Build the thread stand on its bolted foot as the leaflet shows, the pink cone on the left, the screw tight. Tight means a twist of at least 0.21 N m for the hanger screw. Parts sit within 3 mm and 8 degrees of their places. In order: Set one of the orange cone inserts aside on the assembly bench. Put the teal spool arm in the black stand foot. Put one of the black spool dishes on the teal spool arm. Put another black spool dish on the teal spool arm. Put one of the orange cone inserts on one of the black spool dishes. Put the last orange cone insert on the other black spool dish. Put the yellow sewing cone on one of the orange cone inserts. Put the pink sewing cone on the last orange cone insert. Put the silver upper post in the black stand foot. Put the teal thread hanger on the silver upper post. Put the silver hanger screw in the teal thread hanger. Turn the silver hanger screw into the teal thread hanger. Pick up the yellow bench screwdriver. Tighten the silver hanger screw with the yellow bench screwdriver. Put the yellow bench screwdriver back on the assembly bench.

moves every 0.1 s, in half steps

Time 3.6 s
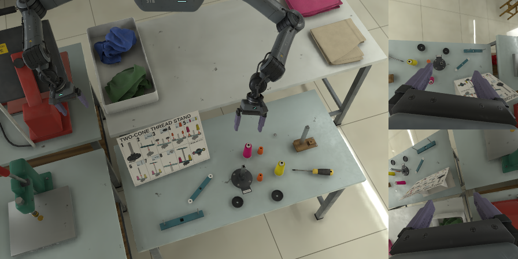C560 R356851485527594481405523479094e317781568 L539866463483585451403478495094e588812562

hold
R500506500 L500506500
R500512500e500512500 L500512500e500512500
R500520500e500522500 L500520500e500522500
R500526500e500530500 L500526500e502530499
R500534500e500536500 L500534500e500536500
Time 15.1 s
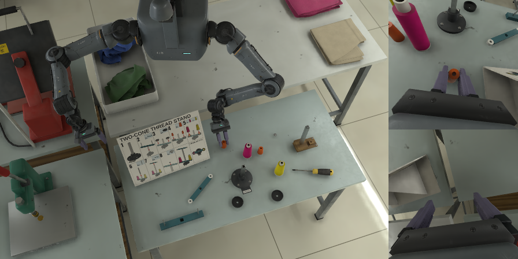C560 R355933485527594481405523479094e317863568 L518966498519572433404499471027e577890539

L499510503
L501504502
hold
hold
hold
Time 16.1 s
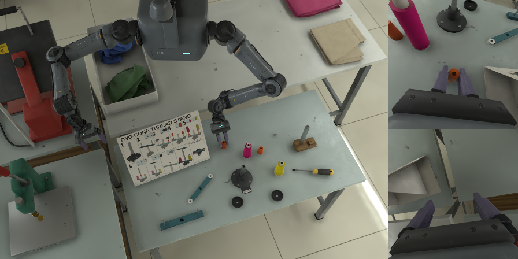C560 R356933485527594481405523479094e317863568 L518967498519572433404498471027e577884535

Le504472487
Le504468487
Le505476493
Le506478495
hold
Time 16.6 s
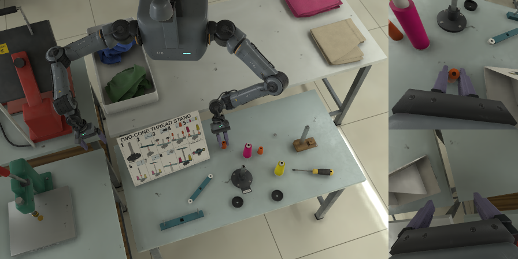C560 R356933485527594481405523479094e317863568 L518967499519572433404498471027e578876532

hold
hold
L498500501500500500516
L496498502
L496490505
L497478511
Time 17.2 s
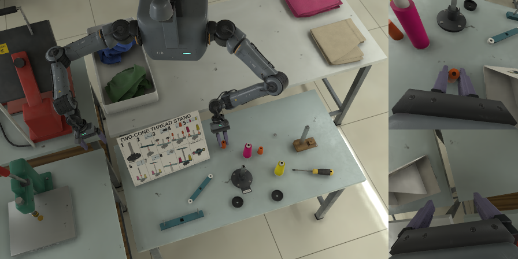C560 R356933485527594481405523479094e317863568 L517967499519572433404499471027e578875531

L496460518
L493448517500500500492e513466503
L492450493e544500547
L498458465e555538580
L501474454e539560581
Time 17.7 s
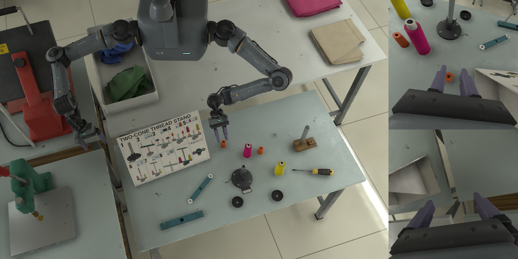C560 R356933485527594481405523479094e317863568 L516954498519572433404498471034e584874538

L499488451
L499492449498502501500
L499492449
L497494441497500499500
L491496435
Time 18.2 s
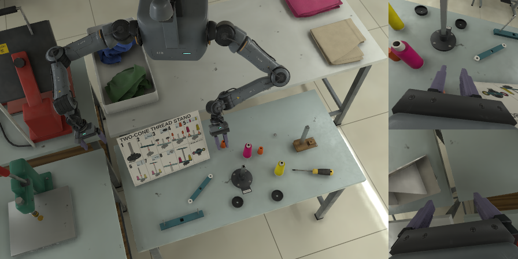C560 R356933485527594481405523479094e317863568 L515952485519572433404499471034e585893556

L486496429
L479500423
L468502411497502499500
L460502404e426544462
L454502402496502500500e423534452
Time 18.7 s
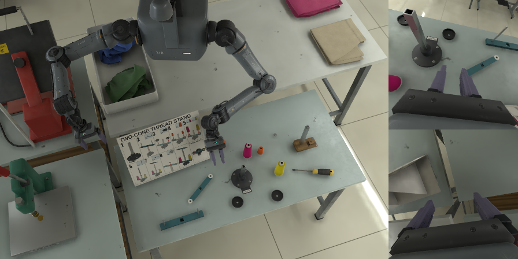C560 R356933485527594481405523479094e317863568 L509952462519571432404499472034e568911556

L451506406496502500500e425522446
L450506407495502498500e427512441
L450506407495502498500e426502439
L450506407495504498500
L447506406495504498500
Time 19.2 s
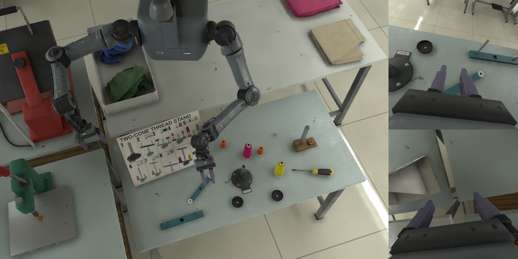C560 R356933485527594481405523479094e317863568 L495954436519568429403499474034e548914540

L448508408492504497500
L448508412492504497500
L451508417492504497500
L462506434493504499500
L474502455495504498500
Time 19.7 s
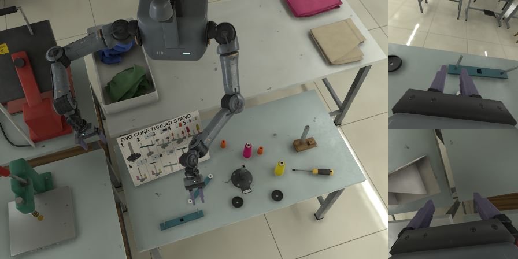C560 R355933485527594481405523479094e317863568 L483956413518563424403499477034e527907526

L488502477
L496500493
hold
hold
L500500500
hold
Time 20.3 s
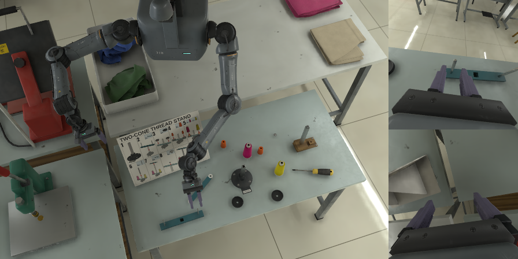C560 R356933485527594481405523479094e317863568 L481956410517562423402500478034e524906524

hold
L500504496
L503510489
L504518482
L506526477
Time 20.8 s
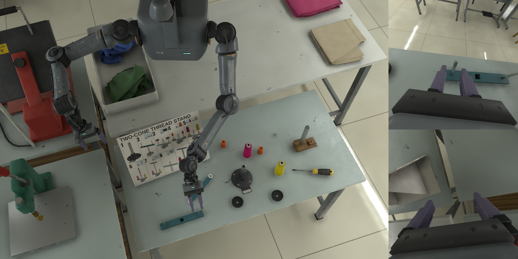C560 R356933485527594481405523479094e317863568 L482959407517562423402500478034e522905523

L504526478
L504520482
L503514489
L501510493
L502506495
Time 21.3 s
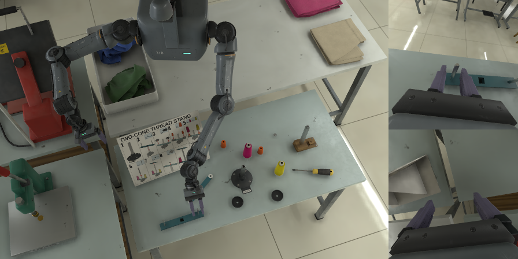C560 R356933485527594481405523479094e317863568 L483964403517562423402500478034e515902521

hold
hold
L501500502500498500466
hold
L498500501
hold
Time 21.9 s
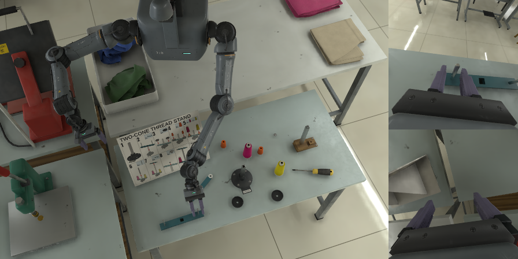C560 R356933485527594481405523479094e317863568 L483964403518562423403500477033e515902521

hold
hold
hold
hold
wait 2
L500492500
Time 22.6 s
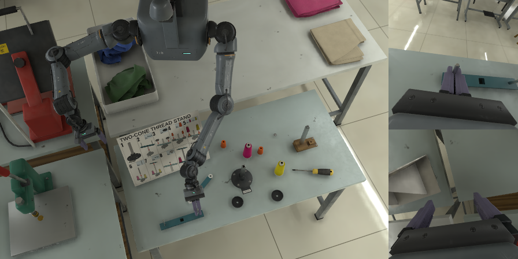C560 R356933485527594481405523479094e317863568 L483964403518562423403500477007e514902521

L504482503
L517466507496502502500
L536456517e572526522
L559450532495500503500
L574448543495500503500
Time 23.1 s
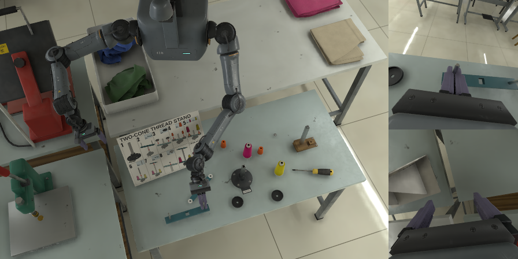C560 R355933485527594481405523479094e317863568 L492954409517560422402499478007e530906525

L583448547495500503500
L585448546493500504500
L586450548493500504500
L586452548496500505500
L586452548496500505500e577504566
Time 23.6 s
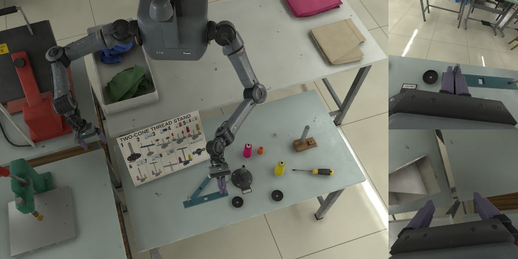C560 R356933485527594481405523479094e317863568 L515940423515557419402496479007e557909540

L586450548493500504500e571500569
L586450548493500504500e569494568
L587450547493500504500e565488570
L588452549493500504500
L587456552494500505500
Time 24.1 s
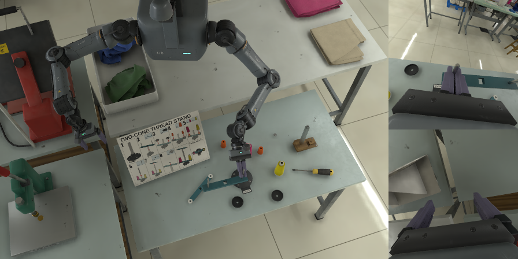C560 R356933485527594481405523479094e317863568 L539927437513553416402492480007e576907559

L586464557496500505500
L584474563495500503500e559458580
L575492567
L560508568497498504500
L540514551
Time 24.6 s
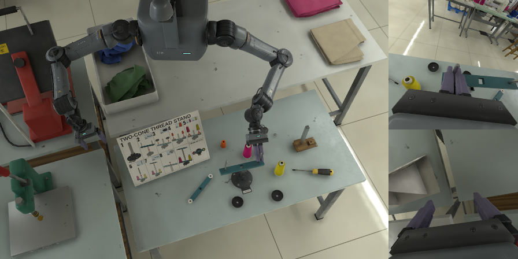C560 R356933485527594481405523479094e317863568 L558924455512550414402490481007e592894581

L524514533498500501500
L510506515
hold
hold
L499500498499500503500
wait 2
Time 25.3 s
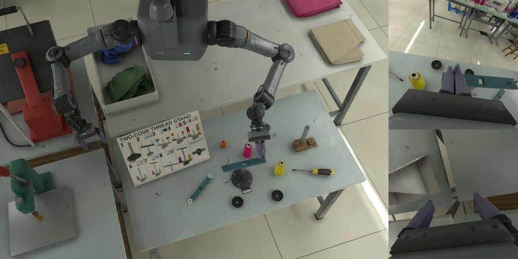C560 R356933485527594481405523479094e317863568 L560926458511550414402489481007e594890586

L501504502499498503500
L504510503
L502512504500498504500
L501510502
L500508500
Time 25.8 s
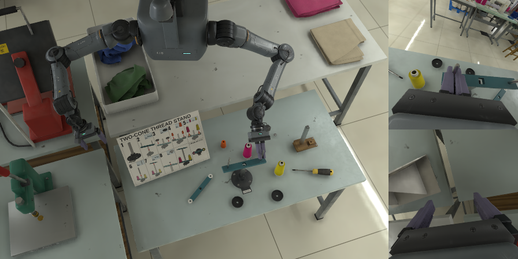C560 R356933485527594481405523479094e317863568 L561928459512550414403488480007e594891587

L500506500
L501502497
L501500493
L498498492
L496500493
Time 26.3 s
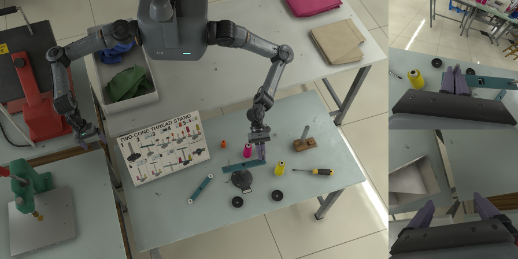C560 R356933485527594481405523479094e317863568 L560929458511551414403488480007e593892586

L497502495
L499502498500500500500
L497500499508500498500
L496496497515500494500
L495494496519500493500
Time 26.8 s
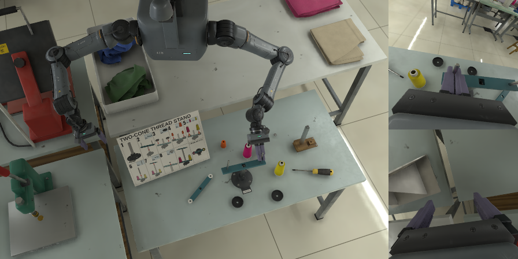C560 R356933485527594481405523479094e317863568 L560930458514555418403493479007e593892583

L496494497519500493500
L497500499512500496500
L500508500
L501512502
L501512502
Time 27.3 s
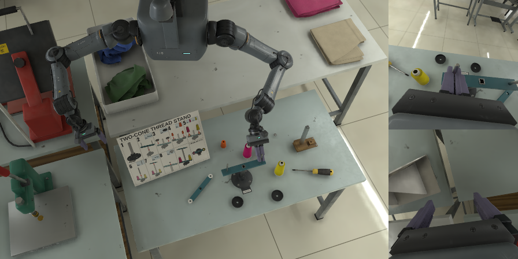C560 R356933485527594481405523479094e317863568 L560930457516562423402499478007e592894578

hold
hold
hold
hold
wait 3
L502512499
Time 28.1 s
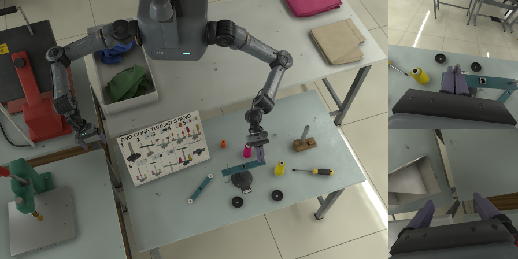C560 R356933485527594481405523479094e317863568 L560932457516562423402499478007e592894578

L502528499
L500544500
L500556500499500498500e490516507
L500562500e488518508
L498560501e488518504
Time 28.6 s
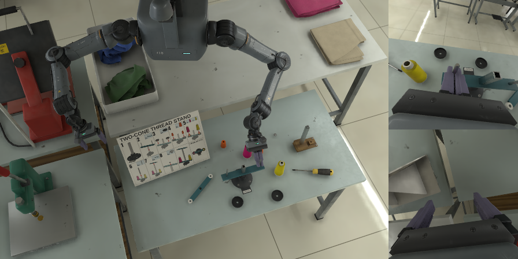C560 R355933485527594481405523479094e317863568 L560946457517562423402499478007e590897579

L500552500e490516503
L500540500e490514503
L500524500
L500512500
L500504500
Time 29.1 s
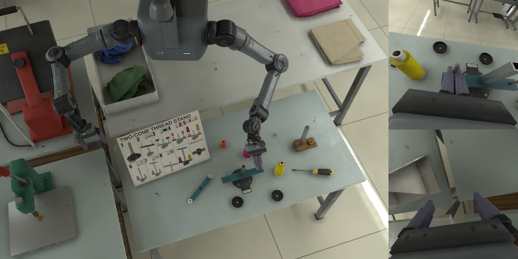C560 R356933485527594481405523479094e317863568 L560954457517562423402499478007e587900580

hold
hold
L500500500499500498516
hold
hold
hold
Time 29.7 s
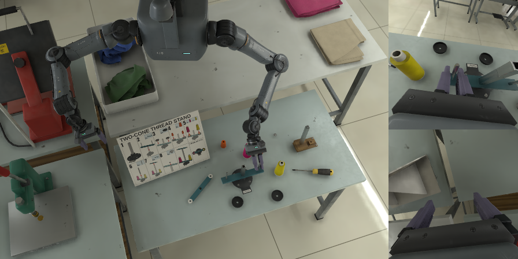C560 R356933485527594481405523479094e317863568 L560954457517561423402500478023e587900580

hold
hold
L498494505
L497486513
L496470522
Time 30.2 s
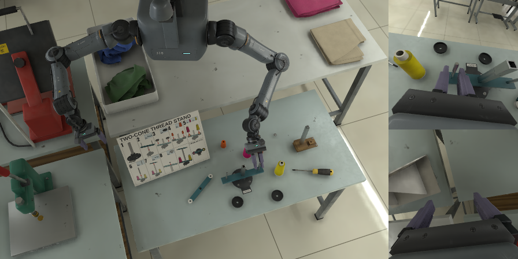C560 R356933485527594481405523479094e317863568 L559952459517561423402500478023e588899580

L492454533
L494438532
L496428522
L498424510
L499422503501500502500e509484495
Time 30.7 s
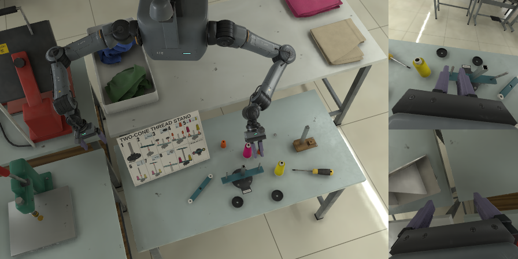C560 R356933485527594481405523479094e317863568 L558933465517561423402500478023e595889584

L498426492
L500436478504502503500
L502460456509504504540
L505490430514506506540
L509518417519506506540
